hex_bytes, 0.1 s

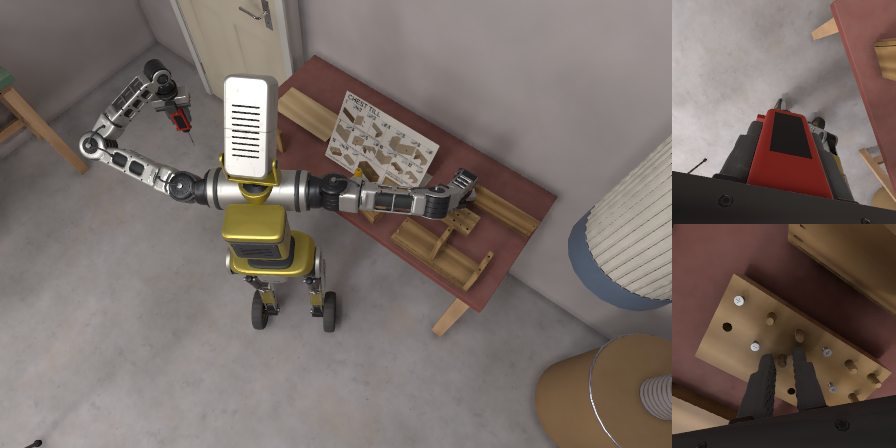R 428 1530 799, 0 100 0, 99 0 11, 18. L -543 1187 968, 1 100 -1, 98 0 19, 42. Base. Camera 1580, -2 90 43, 100 2 0

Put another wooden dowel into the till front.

8017FF810800800800D61800800800800800800B5D800800800
